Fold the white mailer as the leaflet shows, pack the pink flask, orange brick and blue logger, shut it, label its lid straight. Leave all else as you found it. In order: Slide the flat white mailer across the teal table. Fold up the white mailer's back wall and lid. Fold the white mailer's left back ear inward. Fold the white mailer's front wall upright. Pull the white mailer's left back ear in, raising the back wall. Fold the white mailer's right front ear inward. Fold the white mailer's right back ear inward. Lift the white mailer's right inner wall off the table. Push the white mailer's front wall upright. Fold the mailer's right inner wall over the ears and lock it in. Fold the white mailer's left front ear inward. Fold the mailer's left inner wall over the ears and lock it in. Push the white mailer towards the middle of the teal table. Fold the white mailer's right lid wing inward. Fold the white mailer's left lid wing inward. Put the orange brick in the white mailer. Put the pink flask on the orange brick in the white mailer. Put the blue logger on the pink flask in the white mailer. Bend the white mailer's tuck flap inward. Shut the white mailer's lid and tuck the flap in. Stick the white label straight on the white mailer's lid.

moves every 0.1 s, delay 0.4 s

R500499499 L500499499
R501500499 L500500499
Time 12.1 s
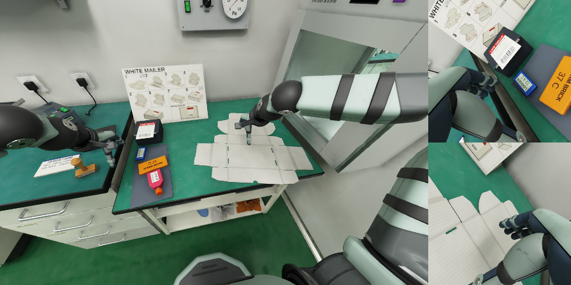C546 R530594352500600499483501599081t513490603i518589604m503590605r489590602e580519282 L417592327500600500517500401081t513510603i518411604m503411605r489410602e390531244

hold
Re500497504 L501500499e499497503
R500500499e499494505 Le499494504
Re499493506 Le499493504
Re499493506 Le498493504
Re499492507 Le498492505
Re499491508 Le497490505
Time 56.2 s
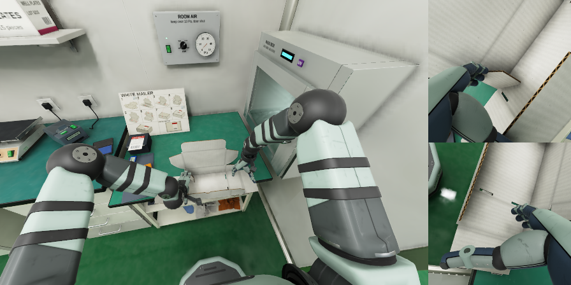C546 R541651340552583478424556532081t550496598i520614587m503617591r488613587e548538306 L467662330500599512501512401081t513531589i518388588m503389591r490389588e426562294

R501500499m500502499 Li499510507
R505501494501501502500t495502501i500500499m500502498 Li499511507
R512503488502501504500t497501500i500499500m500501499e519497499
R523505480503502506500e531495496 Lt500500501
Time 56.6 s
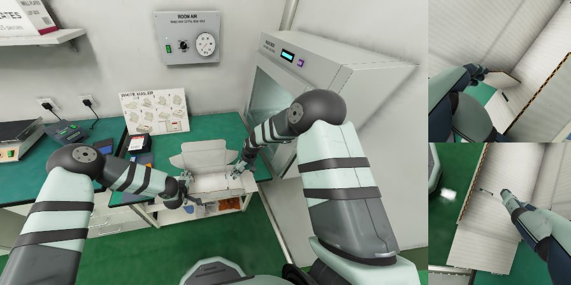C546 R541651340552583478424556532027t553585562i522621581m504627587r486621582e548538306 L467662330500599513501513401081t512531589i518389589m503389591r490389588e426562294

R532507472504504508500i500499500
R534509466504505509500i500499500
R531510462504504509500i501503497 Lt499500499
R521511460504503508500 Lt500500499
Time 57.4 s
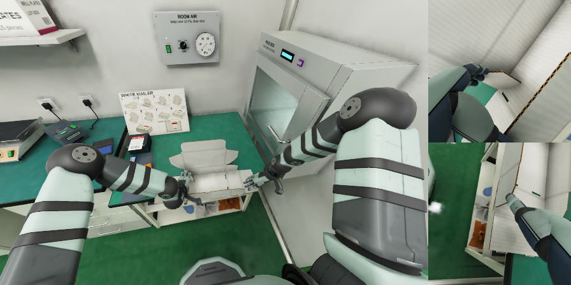C546 R557656322535592482418539542024t547587563i522618585m504629586r486621582e570535301 L467662330500599513501513401081t512531589i518389589m503389591r490389588e425562294

R480500521499499498500i500499500
R482496530498497496500i500503496
R483494533497494495500
R480492532497491493500
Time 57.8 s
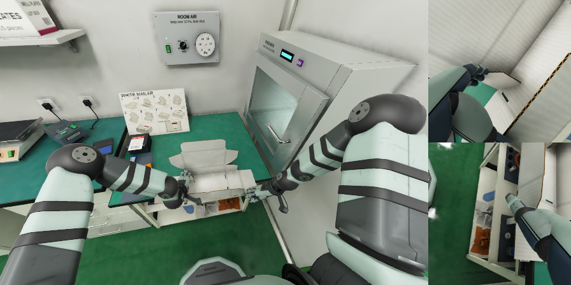C546 R554660312531594483417535544024t547587563i522618585m504629586r486621582e575538301 L467662330500599513501513401081t512531589i518390590m503389591r490389588e425562294

R478491528497489491500m498502498 Lt501500500
R476491522497487490500m498502497
R475491517497485489500i500499500 Li500512506
R474492512498484489500i500502497m499501498 Lt499500500
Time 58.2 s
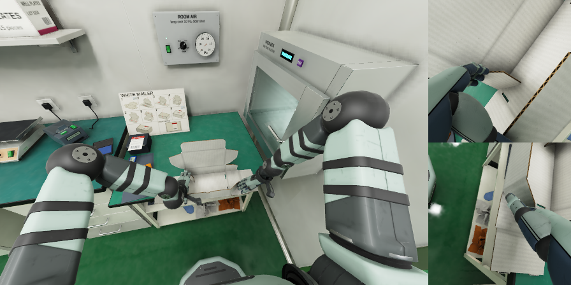C546 R548659325538591482417542537023t547587563i522618585m505627588r485621582e565538305 L467662330500599513501513401081t512531589i518390590m503389591r490389588e425562294

R474493507499484489500m499502497 Lt499500500
R475495499499485489500m500502498
R475496492499486490500i501504494m501501500 Li499510507
R478497486499488492500i501504494m501500501
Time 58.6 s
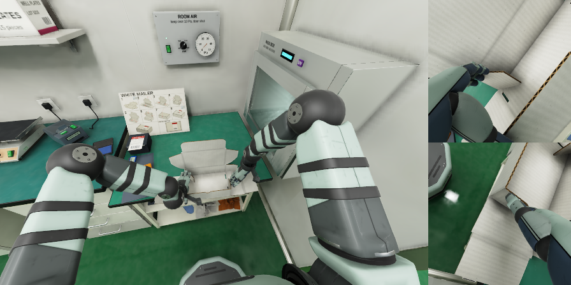C546 R538655334555583488419556517023t547587563i522617586m503628587r485621582e547538306 L467662330500599513501513401081t514531589i518390590m503389591r490389588e425562294

R483498485500491495500i502504494
R491499491500495498500i502504494 Lt499500500
R500498501500500500500i502504494m500500499
R510497512500505503500i502503494
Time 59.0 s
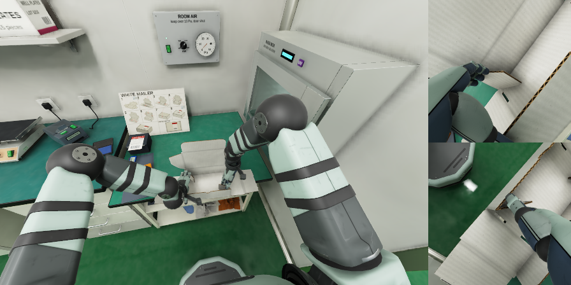C546 R529652333568573500427568499024t547587563i521617585m503630584r485621582e530539303 L467662330500599513501513401081t513531589i518390589m503389591r490389588e426562294

R518496517500510506500i502503494m500499500
R525494513500513509500i501502495
R529492507501514511500i500501498m500500501e547492507
R532492504502514510500 Li498511507
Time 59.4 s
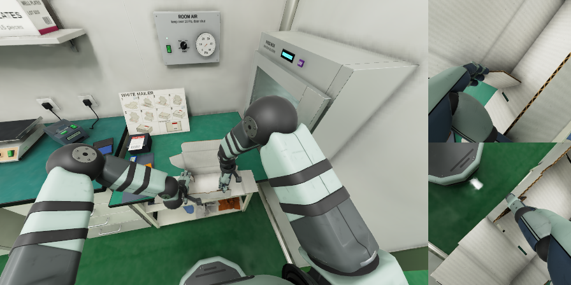C546 R526652332570571503429570496025t547587563i522620583m504629585r485621582e525538301 L467662330500599513501513401081t512531589i518390589m503389591r490389588e426562294

R534495505501514508500i499500500
R536500514500515504500
R536506523500514500500i500500499 Lt501500500i499511507
R532510532499513498500i500501498
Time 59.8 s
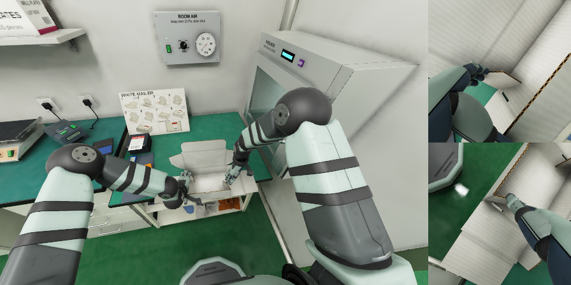C546 R536649336559580491421560511025t547587563i523620582m504629585r485621582e539536304 L467662330500599513501513401081t512531589i518390589m503389591r490389588e426562294

R524512536499510498500
R511514540i500500499
R498515538501501500500
R486515527502497503500
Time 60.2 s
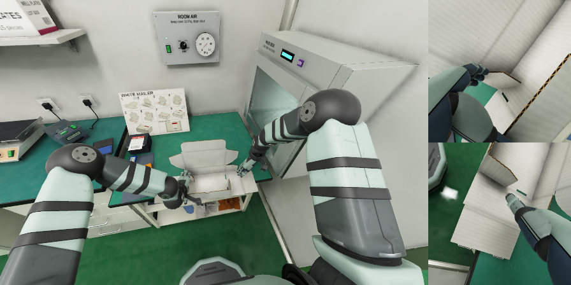C546 R551650343552583480422556528024t547587563i522619584m504629586r485621582e554538306 L467662330500599513501513401081t512531589i517390589m503389591r490389588e425562294

R479513512503495504500i501504495
R482508492503496504500 Lt501500501i500511508
R485503476502498503500
R487499468501501502500 L498506498
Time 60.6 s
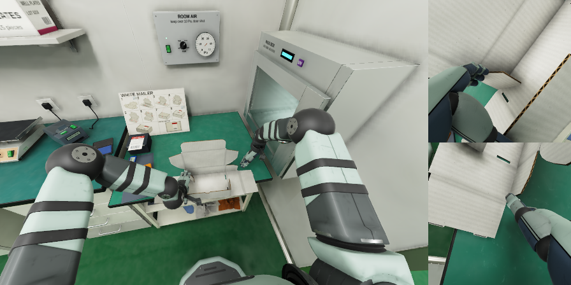C546 R555657359551582476424557533023t547587563i522616586m503629586r485621582e554552312 L467662330500599513501513401081t513531589i517390589m503389591r490389588e425562293

R486498467500503500500 Lt500499500
R481497469499505498500i501503496
R474496472498506497500 Lt499500500
R468496477498508498500i503504494 Lt500499500i500512507
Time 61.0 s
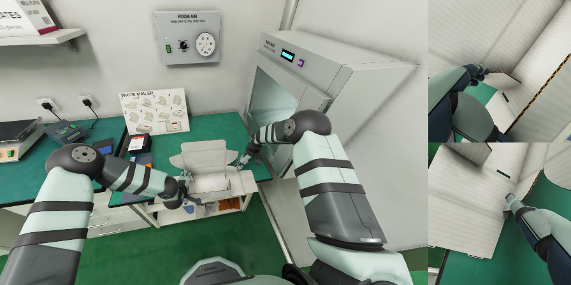C546 R548660355548586481420551531024t547587563i522618585m504629586r485621582e554553312 L467662330500599513501513401081t513531589i518390590m503389591r490389588e425562294

R464497480498510498500i504506492 Lt501500500
R463497485499512499500i505506491 Li501512506
R463498489499515501500i505506491m501498502
R465499494500517502500i505504492m502498501e492504501 Li500510505
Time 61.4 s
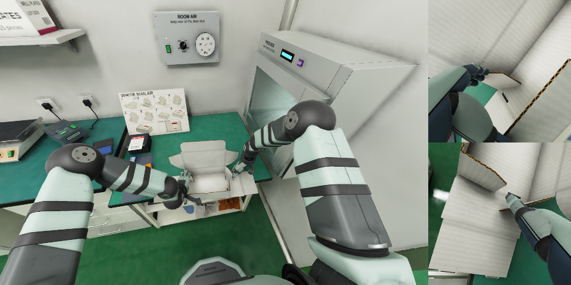C546 R539659342549584476425554538023t547587563i518616587m504629586r485621582e550546310 L467662330500599513501513401081t512531589i517390590m503389591r490389588e425562294

R468500499501518502500i502500499e493507502
R471501504502518502500i502502497m501503496e492509503 Li499506504
R473502506502516502500i499500501r500501499
R481500506501511502500m500502498r500502498 Li499505504
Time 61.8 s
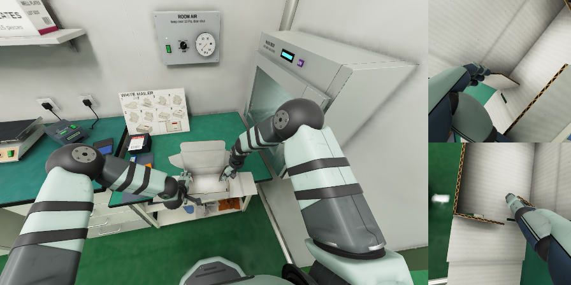C546 R525658336544583465435556552023t547587563i522620582m502626589r485621582e543544309 L467662330500599513501513401081t513531589i518393591m503390591r490389588e425562294

R490499502501506501500m500502499 Li499505503m502499500
R501495496500498500500i499499501 Li498504503
R511490491499490499500r500503497
R519487488499485498500m500500499 Lt499500500i498504503
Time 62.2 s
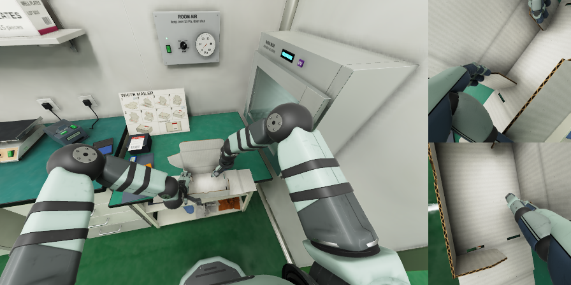C546 R513659337532585458449553567025t547587563i524622580m504628586r485620584e540547309 L467662330500599512501512401081t513531589i519393592m502390591r490389588e426562294

R525485488499483498500m500499501r500500499 Li498504503m502499501
R533485493499482500500m500499501r500499501 Li498504502
R540486500500483502500m500500499 Li498504502
R546487505502484503500 Li498504502m502500500
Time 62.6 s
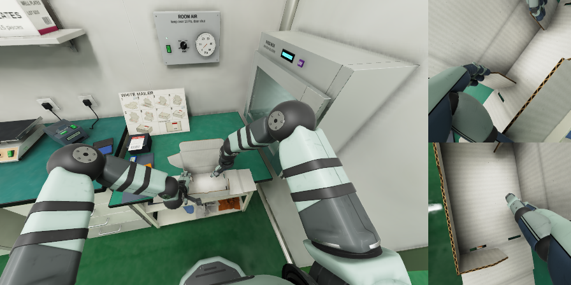C546 R515656335535584459445554564025t547587563i522621581m504629586r485623581e540545308 L467662330500599512501512401081t514531589i518392591m503389591r490389588e426562294

R545488506502485503500m500501499
R529492504501490502500 Lt499500499i498504502m502500499
hold
Li499503503
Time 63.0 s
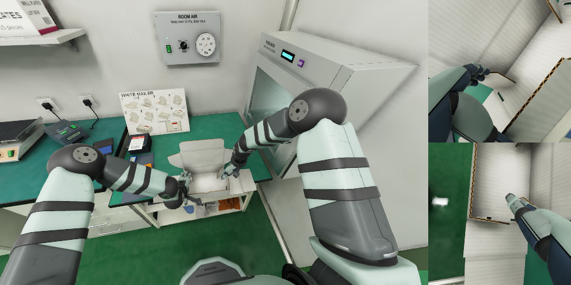C546 R530650334543585469430553548025t547587563i522621581m504628587r485622581e547537305 L467663329500599511501511401081t513531589i518391590m503389592r490389588e426562294

Lt499500500
Lt500500501
R500500499
Lm500500499
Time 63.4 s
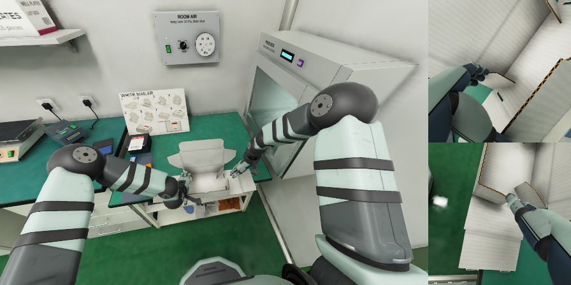C546 R540647336544586476423550540025t547587563i522621581m504629586r485622581e555534303 L467663329500599511501511401081t513531588i517391589m503390591r490389588e425562294

R501500500 Lt499500500i499505503
Lm499500500
hold
hold
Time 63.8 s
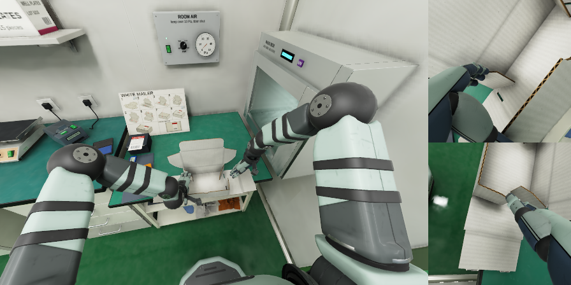C546 R540647336544586476423550540025t547587563i522621581m504629586r485622581e555534303 L467663329500599511501511401081t513531589i518389590m505389591r490389588e426562294

hold
R493498501 Li499504502
R485497502500500499500 Lt500499500
R474496504499500498500
R465496506499500497500 Lt501500500i500504503
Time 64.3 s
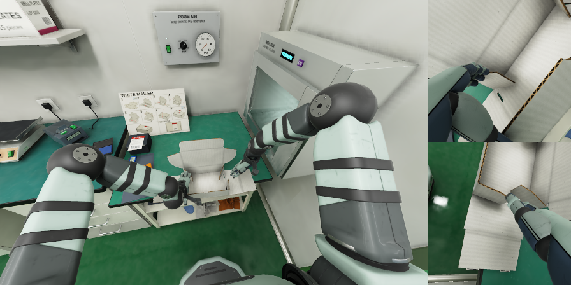C546 R540647336544586476423550540025t547587563i522621581m504629586r485622581e555534303 L467663329500599511501511401081t512531589i517390590m504390591r490389588e425562294

R463499506499500497500
R467504504499500498500
R478511502
R487516500
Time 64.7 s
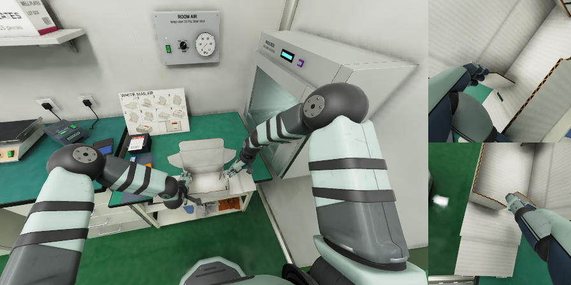C546 R534647337545586475424552539025t547587563i522621581m504629586r485622582e551534304 L467663329500599511501511401081t512531588i517390589m503390591r490389588e425562294

R497516498500499500500 Lt499499501
R504514497500497500500
R510509495500496500500
R514504494500495500500 Li500503503
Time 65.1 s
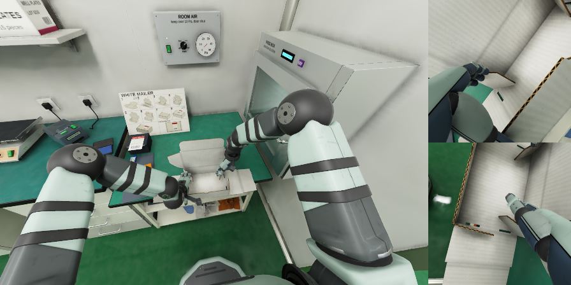C546 R521648339548584474426555539025t547587563i522621581m504629586r485622582e541538305 L467663329500599511501511401081t514531589i518390590m503390591r490389588e426562294

R515500495501495500500
R515500496500495500500r500499501 Lt499500500
R512500497500496500500
R508500498500497500500r501498502
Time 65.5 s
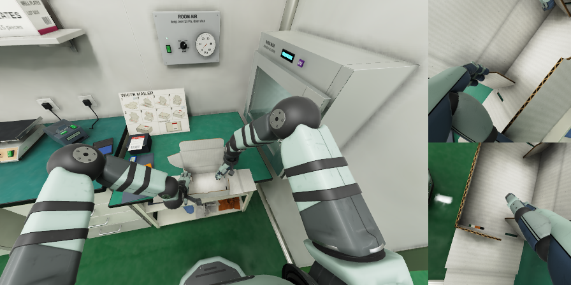C546 R522654338549583475425555536025t547587563i522621581m504629586r485622582e540542307 L467663329500599511501511401081t513531589i518390590m503390591r490389588e426562294

R503499499 Li499505503
R500496499r500498503
R498490499 Lt499500499
R499485498
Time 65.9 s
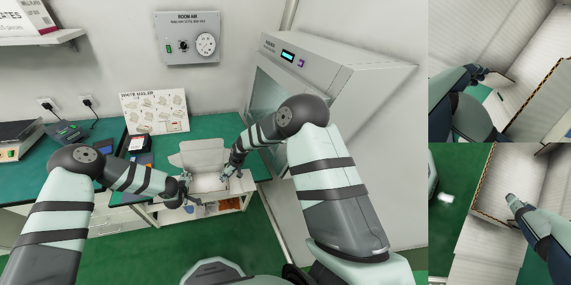C546 R528654337551584479422555531025t547587563i522621581m504629586r485623580e543541307 L467663329500599511501511401081t513531589i518389590m503390591r490389588e426562294

R506484495501502502500r500499501
R516486491502504505500r500501499e527486493
R530494486504506509500 Lt500500501
R537502482505508511500
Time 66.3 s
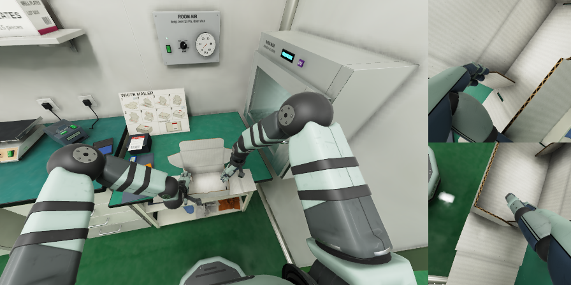C546 R528652336551584480422555530025t547587563i522621581m504629586r485622582e543539306 L467663329500599511501511401081t513531589i518390590m503390591r490389588e426562294

R525504487503505508500
hold
hold
hold
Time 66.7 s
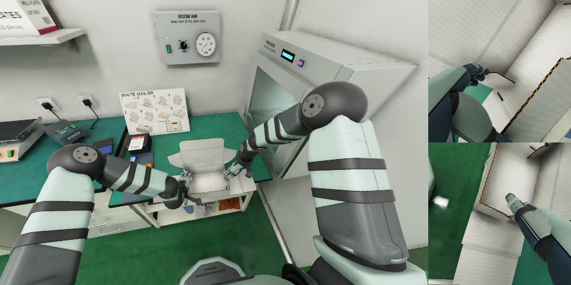C546 R535647333544588481420548536025t547587563i522621581m504629586r485622582e554533303 L467663329500599511501511401081t513531588i518390590m503390591r490389588e426562294

Li500504503
hold
R502501497501501501500
R505504493502503502500 Lt499500499
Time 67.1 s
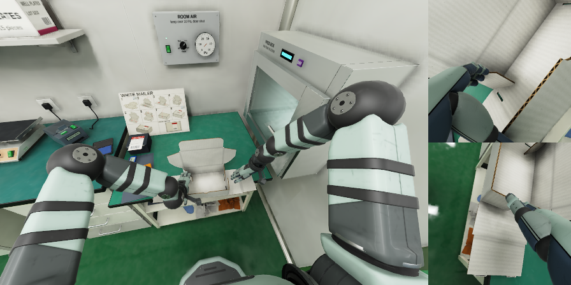C546 R541649330536591481418541540025t547587563i522621581m504629586r485622582e563532301 L467663329500599511501511401081t512531589i517390590m503390591r490389588e425562294

R511508488504505505500 L498503500499500500500
R518513482506508509500 L498504500
R523517477508510512500
R525519474508510513500 L499504499500500501500
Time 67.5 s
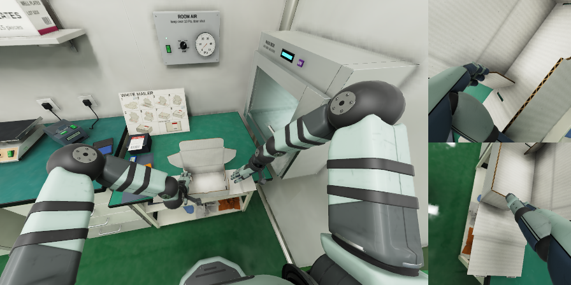C546 R541649329536592481418540541025t547587563i522621581m504629586r485622582e563532301 L467663329500599511501511401081t513531589i518390590m503390591r490389588e425562294

R524522473508510513500 L498505500
R521525474509511513500 L498505500
R516530476510510512500 L498505499500499500500t500499501
R511536479510509511500
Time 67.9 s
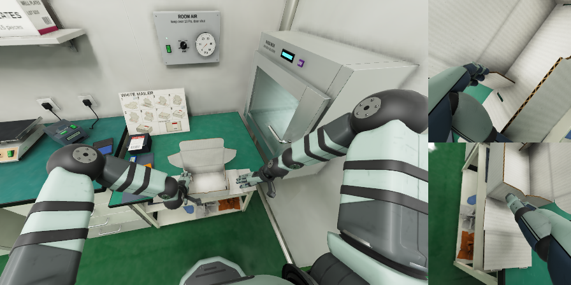C546 R548654322523596486419527553025t547587563i522621581m504629586r485622582e578536299 L467663330500599512500512401081t513531588i518390590m503390591r490389588e425562294

R508539486509507509500 L497505500i500503503
R505541494508505507500 L497505500499500500500
R502535504505503505500 Li500504503
R499525513503501503500
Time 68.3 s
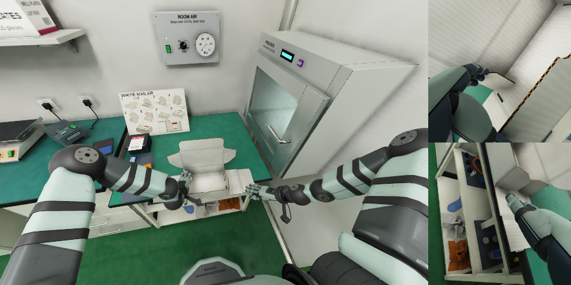C546 R555665312502600497426503567025t547587563i522621581m504629586r485622582e602553291 L467663330500599514501514401081t512531588i517390590m503390591r490389588e425563294

R496512519e492513509
R495501519 Lt501500501
R496491513
R495481507502500502500r500498502 Li499505503
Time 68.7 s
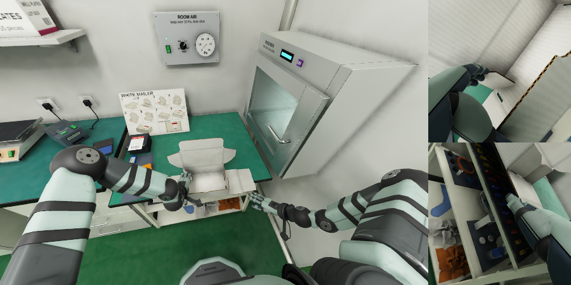C546 R557682310491599508432488572025t547587563i522621581m504629586r485622582e609576286 L466663330500599515501515401081t512531589i518389589m503390591r490389588e425564294

R493473503504500503500
R489467500505500505500m500501499r500500499
R485467499506500506500 Li499506504
R481470498507500507500m500501498 Lt500500499i500506504
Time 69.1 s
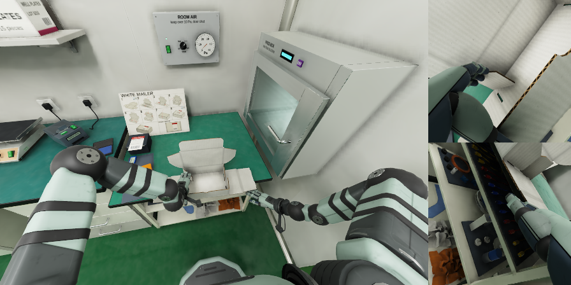C546 R556684317490599509432486572025t547587563i522621581m504629586r485622582e607578289 L466664330500599515501515401081t513531589i518389589m503390591r490389588e425564294

R482476499506500506500
R487484499504499503500m500501499
R493493500503500502500m501502498
R500504500m501502498 Li501506505
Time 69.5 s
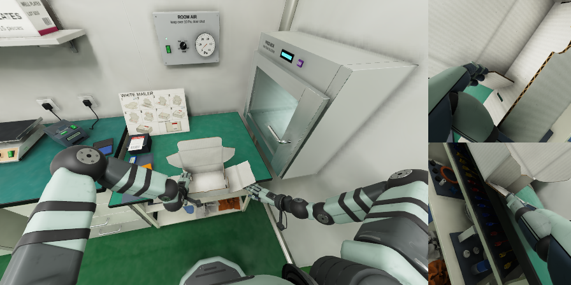C546 R552671318484597516434477571025t547587563i522619583m504629586r485621583e612572283 L466664330500599515501515401081t513531590i517389589m503390591r490389588e425564294

R509514501501500501500 Lt499500500
R515523502502499502500 L498503500
R521532503503500503500 Li501507504
R524538504505500504500m501503496
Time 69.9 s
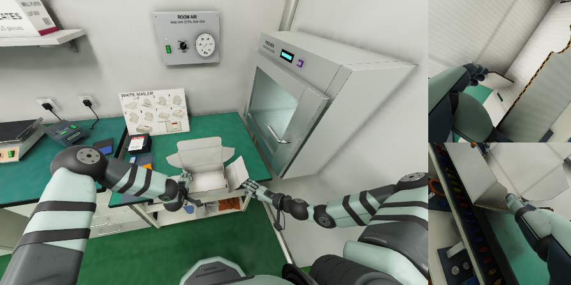C546 R546664318478595523435468569025t547587563i522620581m503628587r485621582e613572281 L466664330500599515501515401081t513531589i517389589m503390591r490389588e425564294

R519531503505500503500m501504495
R509515501502500502500m500502497 L498503500
Rr500500501 Li500505504
Ri499498502m499502497r500501500
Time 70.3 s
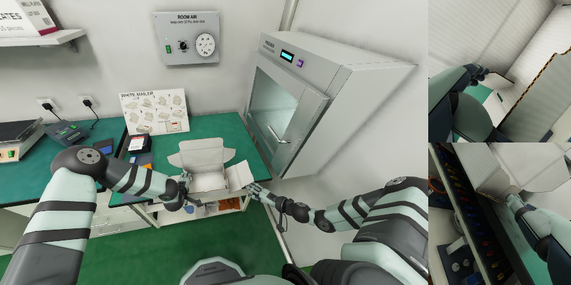C546 R553674319475594525436465568024t547587563i522620581m504627588r485621582e612579283 L467664330500599515501515401081t513531588i518390590m503390591r490389588e425564294

Rm500502498
Rm500503497 Li499504503
Rm500502498 Lt499499501
R499499499i500501500m500502497
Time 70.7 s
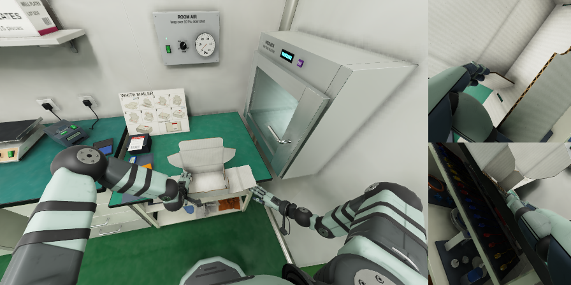C546 R558682320471591529437459567025t547587563i523621581m504628587r485622582e609588284 L467664330500599515501515401081t513531588i519391590m503390591r490389588e425564294

Li499504503
Rm500500499 L497503500
Ri500500499m500499501 Lt499500500
Ri500499500 Li499504503
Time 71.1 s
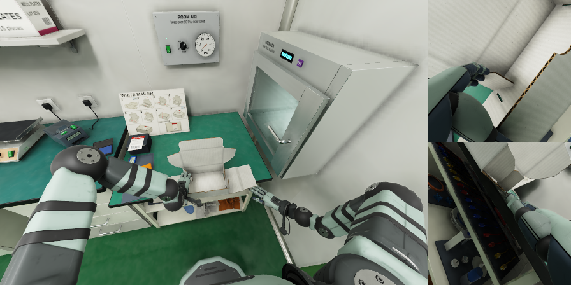C546 R558682321472591529437460567025t547587563i522620582m504629586r485622582e609588284 L467664330500599515501515401081t513531589i518391590m503390591r490389588e425564294

R499499499
R501498493499500498500i500499500
R505496487497499497500i500499500
R507490482495499494500i500503497
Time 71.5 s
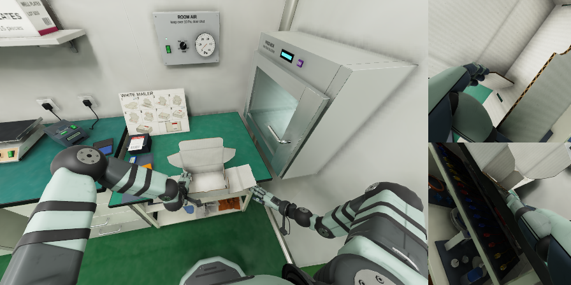C546 R558682320472591529437460567026t547587563i522621582m504630584r485622582e609588284 L467664330500599515501515401081t513531589i518390590m503390591r490389588e425564294

R506484479493498492500
R501480482491498492500
R497477489491498492500i500500499e498462503 Lt500500499e500501500
R496475494492498492500i500500499e487458517 Li499504502
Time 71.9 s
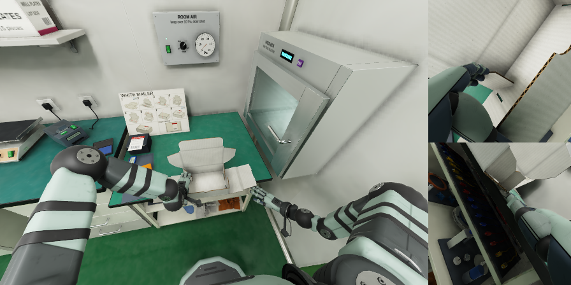C546 R559681318474593527436462567023t547587563i522617586m504629585r485622582e611586283 L467664330500599515501515401081t512531589i518390590m503390591r490389588e425564294

R493472500491498490500
R486469505489498488500i500499500 Lt501500500
R478468512488497487500i501503496
R470471520488496486500
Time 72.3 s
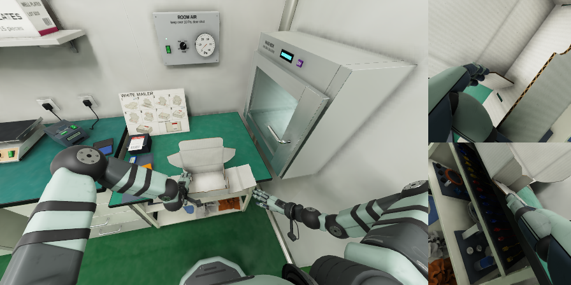C546 R560674311484598515431478569025t547587563i522620583m504629585r485622582e614572279 L466664330500599515501515401081t512531589i518390590m503390591r490389588e425564295

R464475526489496487500
R461477529489496487500i500503496
R459479529488496487500
R458483525489497487500i500499500 Lt500500501
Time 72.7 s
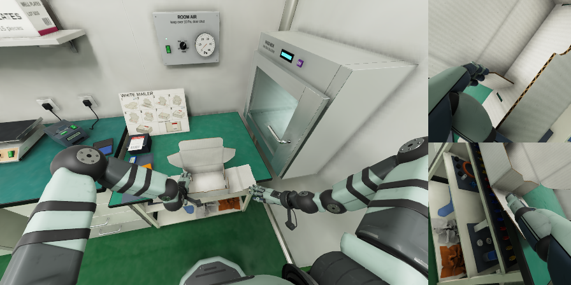C546 R557663311497600502427497569023t547587563i522617586m504629585r485622582e599549291 L466664330500599515501515401081t513531588i518390589m503390591r490389588e425564294

R455488520490499488500i500502497 Li499503503
R452494515491500489500 Lt499500501
R452503511492501490500
R455513507493502491500
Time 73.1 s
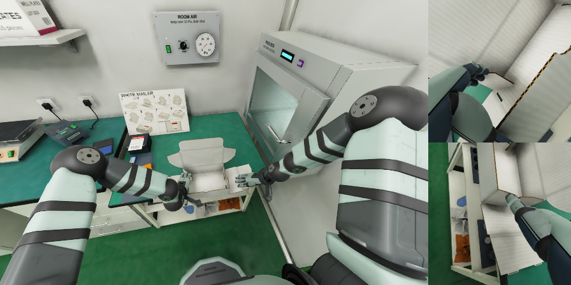C546 R541651324520596483425526561024t547587563i522618584m504629585r485622582e568532300 L467664330500599515501515401081t514531588i518390589m503390591r490389588e426564294

R464522504495502494500 Lt499499500
R475528503497501497500
R486528501498501498500
R494523500e496523509 L499502500i499504503
